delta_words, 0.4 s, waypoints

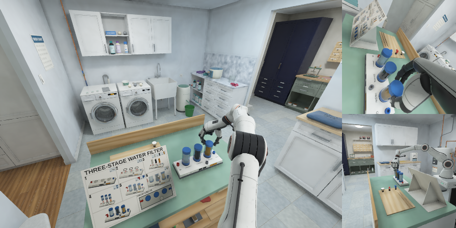R 269 625 724, -1 100 0, -95 -1 32, 51, tips 21 28 176, 34 100 178, 9 99 178, -14 57 92, -30 55 83. Base. Camera 1644, 0 48 88, 100 0 0

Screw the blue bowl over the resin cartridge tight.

R right 1 near 1 cw 22 close 16t501516497i499491499m500491498r500501493l501501494
